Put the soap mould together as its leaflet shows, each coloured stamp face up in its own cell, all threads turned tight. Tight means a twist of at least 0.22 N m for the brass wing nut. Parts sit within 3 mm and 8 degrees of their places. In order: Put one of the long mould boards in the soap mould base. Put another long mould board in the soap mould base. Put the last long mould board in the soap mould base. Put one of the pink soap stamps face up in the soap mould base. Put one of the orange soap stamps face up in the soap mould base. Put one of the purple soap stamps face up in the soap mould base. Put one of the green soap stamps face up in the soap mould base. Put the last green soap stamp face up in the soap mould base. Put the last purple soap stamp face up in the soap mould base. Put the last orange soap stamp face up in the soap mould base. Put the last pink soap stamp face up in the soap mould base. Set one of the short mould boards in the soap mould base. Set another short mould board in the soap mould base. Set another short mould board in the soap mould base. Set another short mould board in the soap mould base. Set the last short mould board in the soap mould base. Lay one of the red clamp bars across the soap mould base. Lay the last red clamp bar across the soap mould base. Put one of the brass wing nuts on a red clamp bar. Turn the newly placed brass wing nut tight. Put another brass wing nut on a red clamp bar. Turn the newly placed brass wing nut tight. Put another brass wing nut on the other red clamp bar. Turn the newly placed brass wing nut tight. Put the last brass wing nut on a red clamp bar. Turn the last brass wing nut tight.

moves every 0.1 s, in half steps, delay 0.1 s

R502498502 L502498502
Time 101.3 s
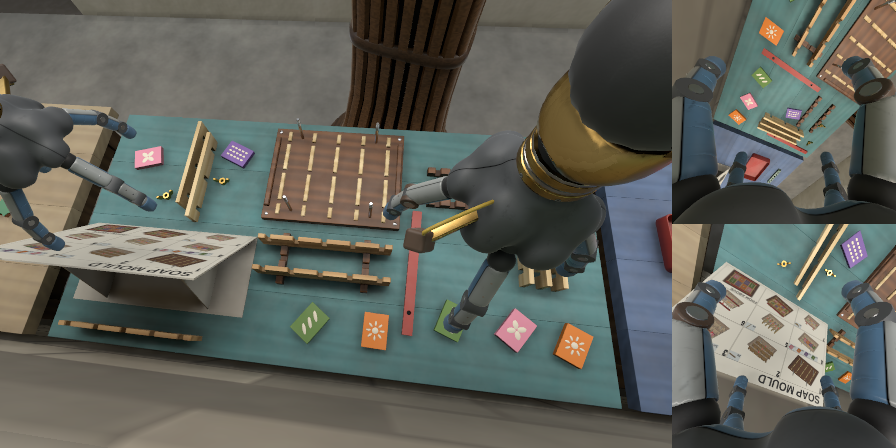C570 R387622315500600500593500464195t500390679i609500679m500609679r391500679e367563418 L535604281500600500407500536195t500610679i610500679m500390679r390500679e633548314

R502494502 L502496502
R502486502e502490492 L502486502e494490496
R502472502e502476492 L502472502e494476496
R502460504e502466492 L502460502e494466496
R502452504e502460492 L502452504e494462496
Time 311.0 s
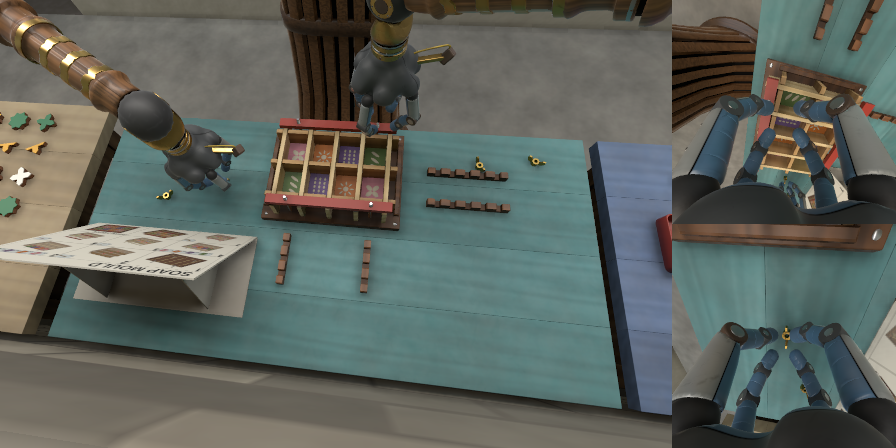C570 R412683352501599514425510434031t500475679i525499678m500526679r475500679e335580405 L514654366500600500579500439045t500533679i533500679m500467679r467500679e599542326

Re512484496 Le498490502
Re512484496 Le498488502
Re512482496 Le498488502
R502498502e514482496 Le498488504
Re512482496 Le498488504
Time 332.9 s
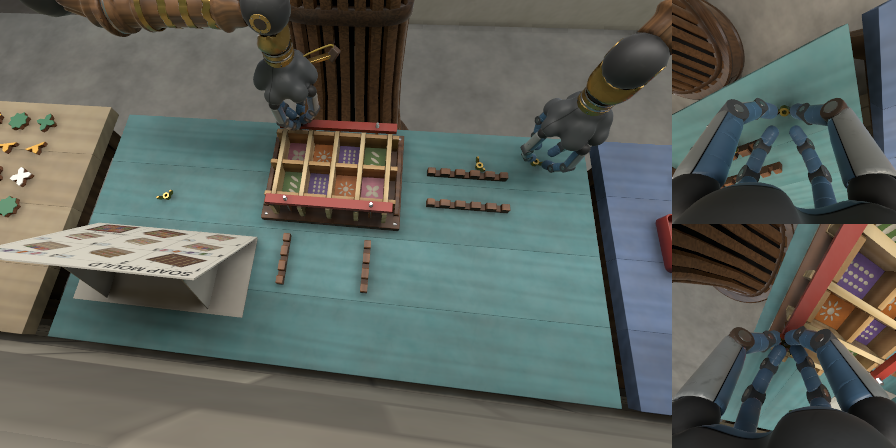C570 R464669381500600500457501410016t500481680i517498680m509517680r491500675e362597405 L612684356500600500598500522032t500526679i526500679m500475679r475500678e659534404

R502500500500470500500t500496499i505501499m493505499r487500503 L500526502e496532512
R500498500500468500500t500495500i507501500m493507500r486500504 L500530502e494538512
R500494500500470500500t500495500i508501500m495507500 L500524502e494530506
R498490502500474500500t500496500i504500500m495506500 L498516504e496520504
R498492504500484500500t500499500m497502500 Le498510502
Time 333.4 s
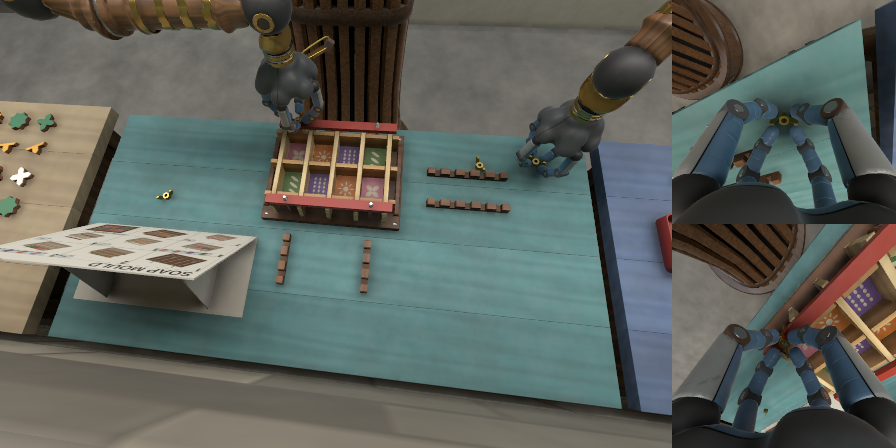C570 R464668380500600500483500401026t500477679i522500679m502523679r478500679e361592396 L612691356500600500597500523032t500526679i526500679m500475679r475500678e658541407

Rm499500501
Rt500501500
Rm501499500
Lt500498500i498500500m500502500r502500500
Lt500495500i496500500m500504500r504500500
Lm500505500
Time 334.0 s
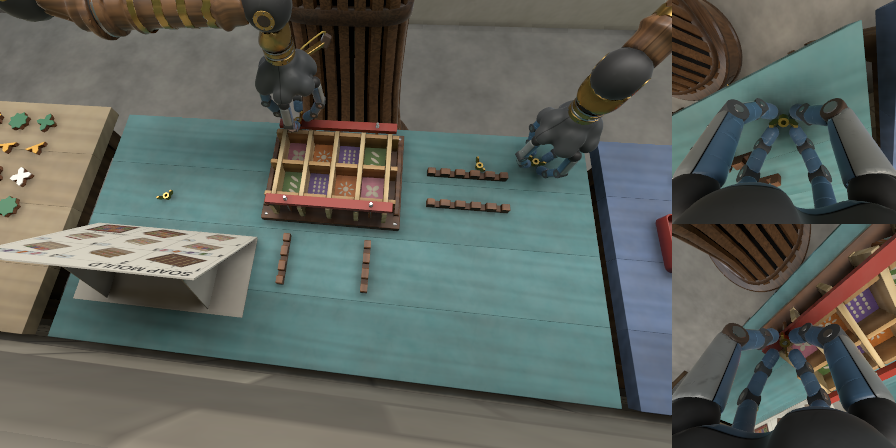C570 R464667381500600500490500400028t500476679i524500678m500524679r476500679e361590394 L612691356500600500597500523030t500525679i525500679m500475679r475500679e658542407

Lt500495500i496500500m500505500r504500500
Lt500496500i496500500m500505500r504500500
Lt500496500i496500500m500505500r504500500
Lt500496500i496500500m500505500r505500500
Lt500496500i495500500m500505500r505500500
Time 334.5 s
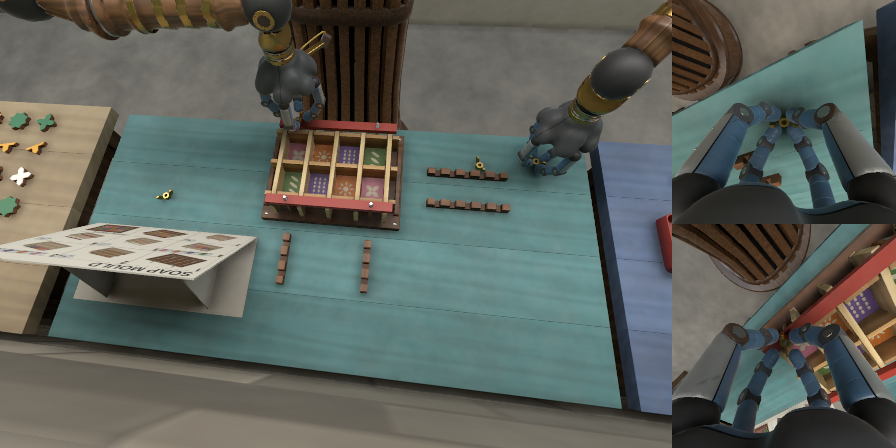C570 R464667381500600500490500400028t500476679i524500678m500524679r476500679e361591394 L612691357500600500597500523015t500517679i519500679m500482679r481500679e658542407

Lt500501500i495500500m500499500r505500500
Li498500500m500499500r500500499
Lt500496498i496500497m500506497r505500497
Lt500492497i492500495m500511495r510500495
Lt500490495i489500493m500514493r513500493
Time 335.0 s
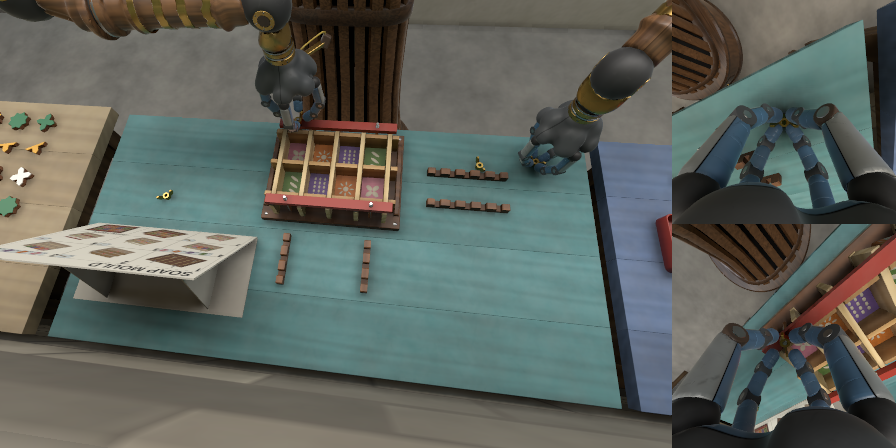C570 R464667381500600500490500400028t500476679i524500678m500524679r476500679e361591394 L612691357500600500597500523013t500516679i516500679m500483679r483500679e658542407

R498498502t500498500i502500501m500502500r498500500 L498500502
R498484502 L498490502t500492496i489500494
R496472502i502500500 L498472502
R488470498 L494452504
R476474494 L486436506
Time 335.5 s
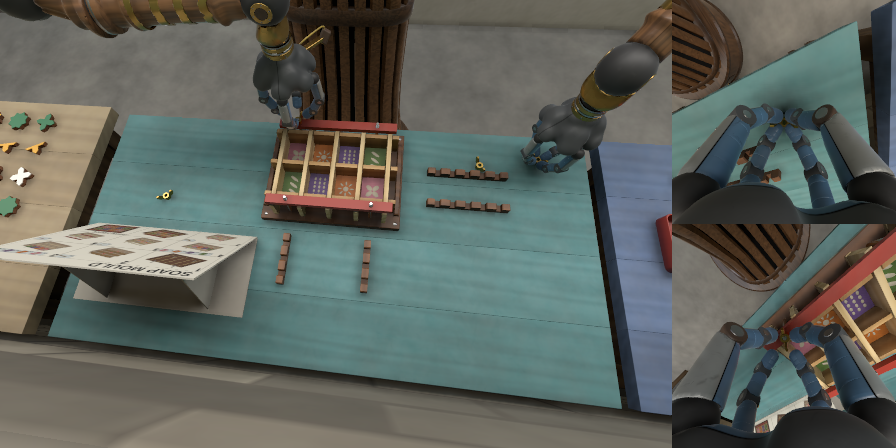C570 R464663380500600500490500400032t500474679i525500679m500526679r475500679e361590394 L612687356500600499597500523012t500516679i515500678m501484679r484500679e659540408

R452486483500502500500 L470422506
R428496471500504500500 L450414509
R403500461500504498500 L422422515
R387500456500506500500 L396436522
R381500454500508500500 L380460524
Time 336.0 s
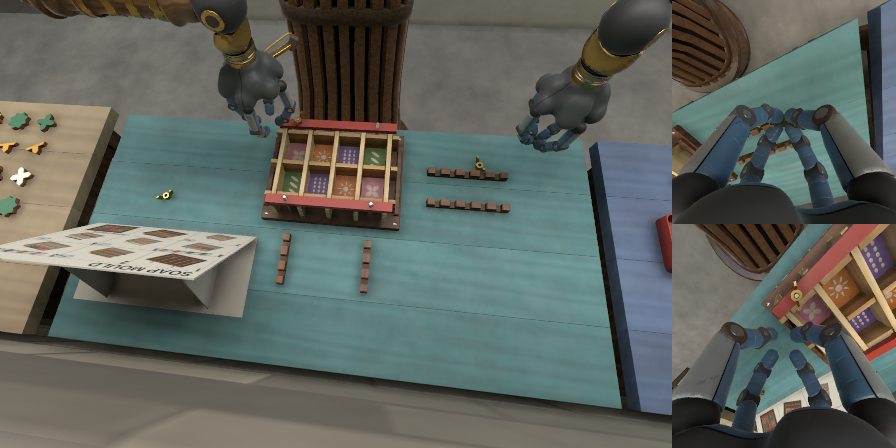C570 R445661372500600500487500401032t500474679i526500679m500526679r474500679e348579400 L598667359500600499597500523012t500516679i515500678m501484679r484500679e661529409

R381500452500508500500e437428549 L372480524
R381500452500508500500 L368492524
R381498450500508500500 L368498524
R381498452500508500500 L368500526
R379502452500508500500 L370500526
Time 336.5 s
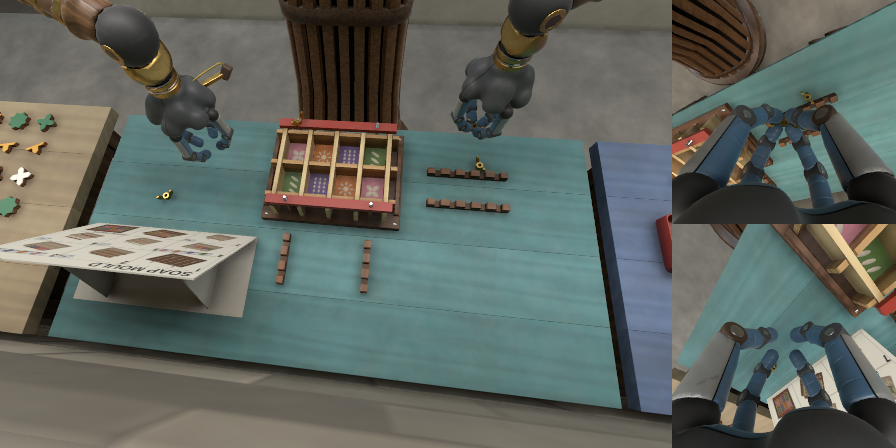C570 R412661358500600500480500402032t500474679i526500679m500526679r474500679e332561414 L562662365500600499597500523012t500516679i515500678m501484679r484500679e654547397

R381512452500508500500e478460526 L370500526
R387524454500506500500e486472516 L370498526
R399544459498506500500e496494510 L374498524t500491495i490499495m498512494
R416564467498506502500 L384500524
R444572479498504502500 L402500521
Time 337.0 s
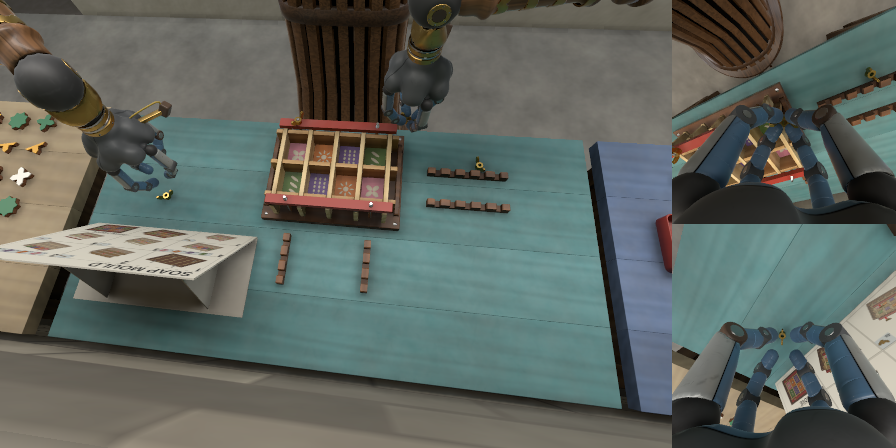C570 R381669345501600501473501404032t500474679i526500679m500526679r474500679e326552421 L527662372500600500597500523012t500516679i516500678m500484679r484500679e632576379

R472570490498504502500 L426500517e430560481
R492552498 L458508511
R502532502 L486514506m499513493r512501494
R504514502 L500510502
hold
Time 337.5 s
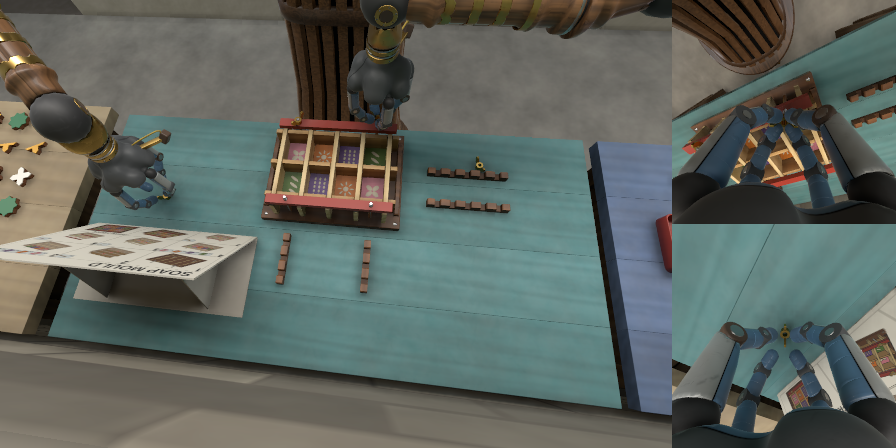C570 R375684343501600500471501404032t500474679i526500679m500526679r474500679e330560421 L512664374500600500597500523012t500515679i516499678m500484679r484500679e616590374

hold
hold
hold
hold
R504496502
R506496502 L506500502
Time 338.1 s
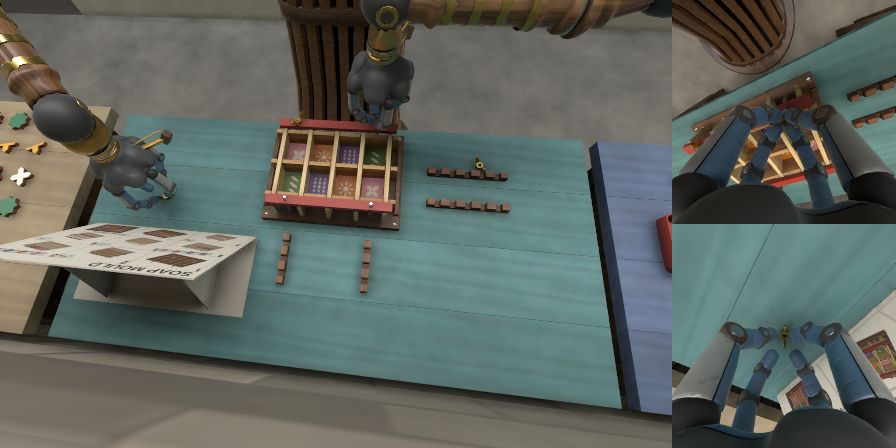C570 R375684343500600500471500404032t500474679i526500679m500526679r474500679e330561421 L512664374500600500597500523012t500515679i515499678m500484679r484500679e616590374

hold
R504498500
hold
R502498502
L502502502
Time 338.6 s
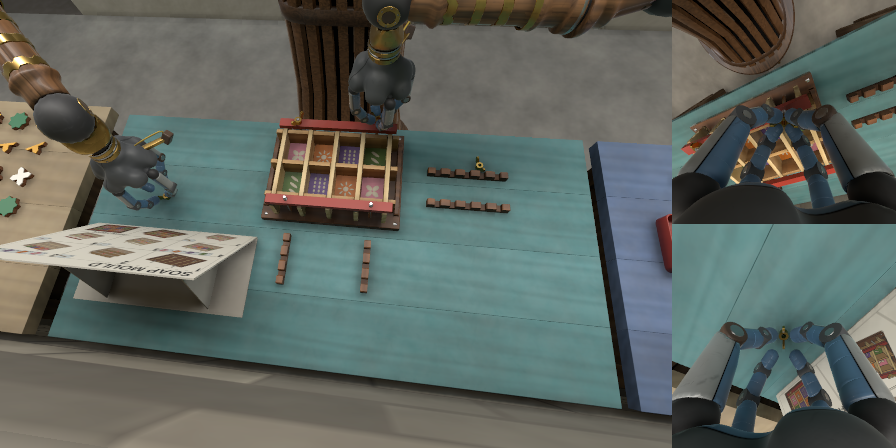C570 R375684342500600500471500404032t500474679i526500679m500526679r474500679e330561420 L513664374500600500597500523012t500515679i515499678m500484679r484500679e617590374

L500506502
L500510500502502500500
L502510500
L502508502t501491495i491500495m500513492r512500493
L502506502
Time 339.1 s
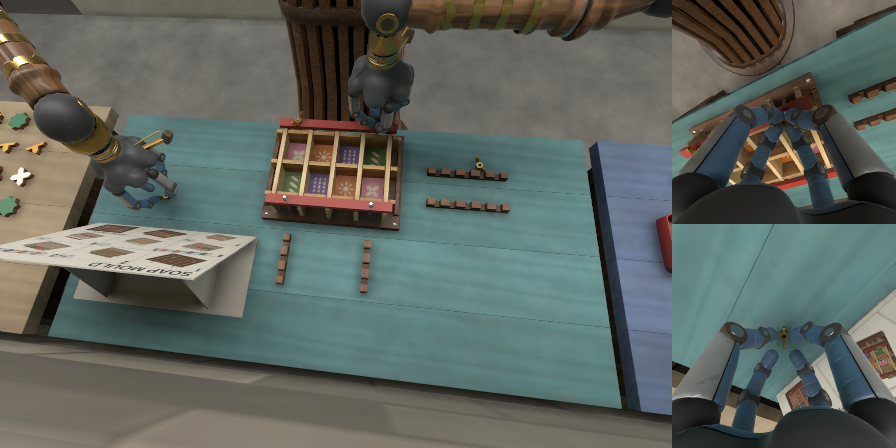C570 R375684343500600500471500404032t500474679i526500679m500526679r474500679e330561421 L513667374500600501598500522012t500515679i515499678m500484679r484500679e616590374

L502504502
hold
hold
L502504502
L502508502498506500500
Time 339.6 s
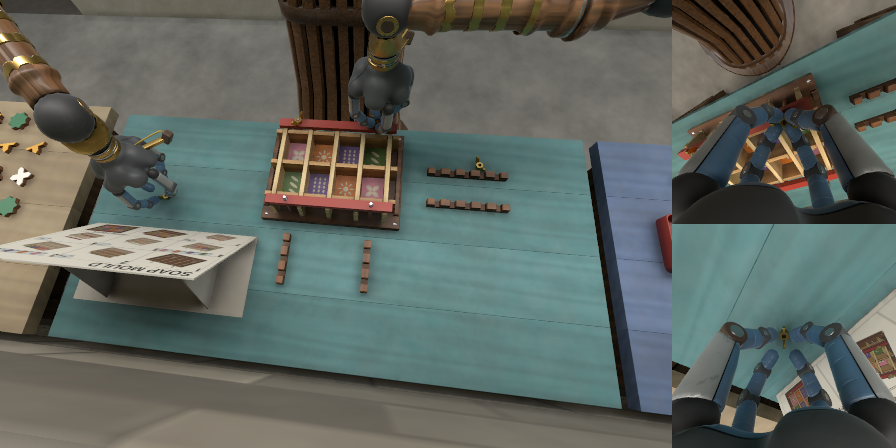C570 R375684343500600500471500404032t500474679i526500679m500526679r474500679e330561421 L513668374500600500598500522011t500515679i516500678m501484678r484500678e616590374

L502506502498542502500
L500502502500582502500
L500502502500600500500e476428398
L500500502500602500500
L500500502500600500500
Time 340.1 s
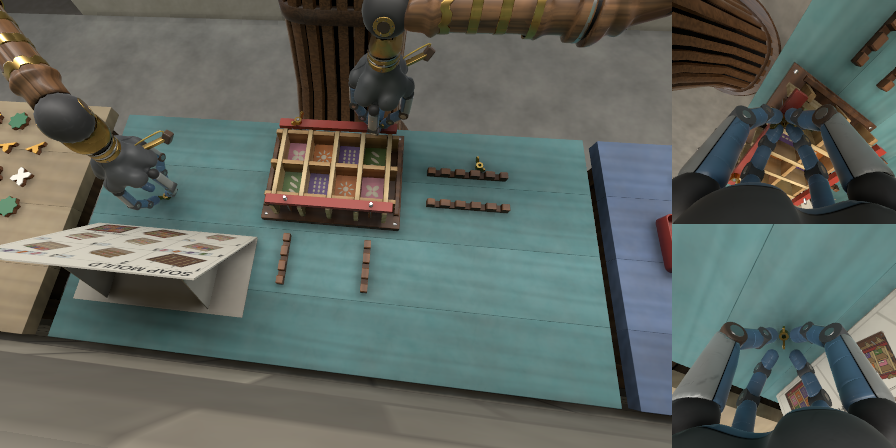C570 R375684343500600500471500404032t500474679i526500679m500526679r474500679e330561420 L513669374500600499592500461011t500516679i515499678m499485678r484501678e614579358

L500500502500600500500
L500500502500602500500t501491495i492501496m501512494r512498494
L500502502502602500500
L500500502502600500500
L500500502502600500500e419420437
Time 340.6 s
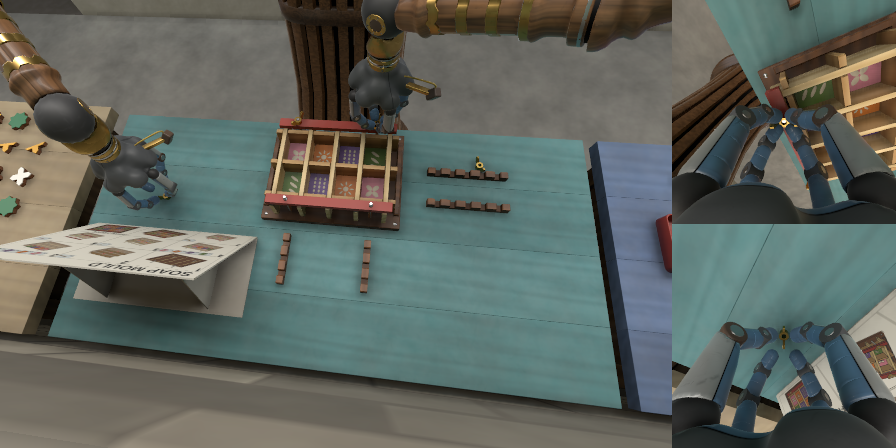C570 R375684343500600500471500404032t500474679i526500679m500526679r474500679e330561421 L513669374500600499519499402011t500516679i516499678m500484678r484501678e597556333

L500502502500600500500
L500500502500594500500
L500500502502558500500e450456475
hold
L502500504500502502500t501491495i491502495m501513493r511498494
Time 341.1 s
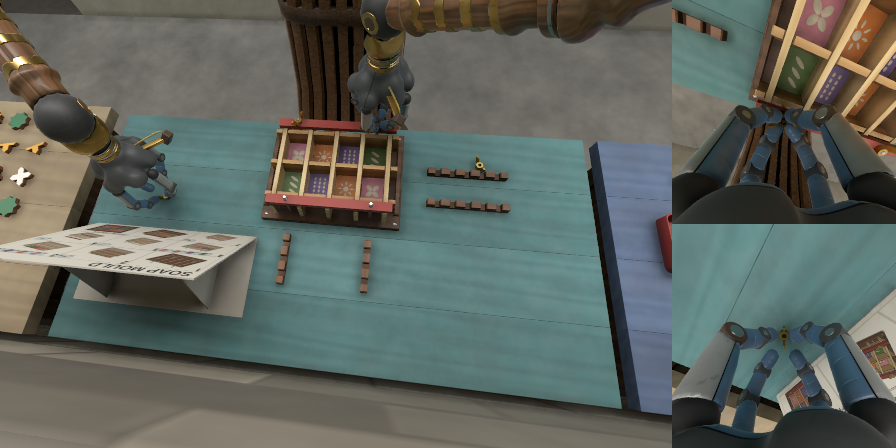C570 R375684343500600500471500404032t500474679i526500679m500526679r474500679e330561421 L513669374501600500448500415012t500515678i516499678m500484679r485500678e577538319

hold
hold
Lt501493496i493501496m501510495r508498495
Lt500498499i497500499m500503499r503500499
Lt500501500i501500500m500499500r499500500
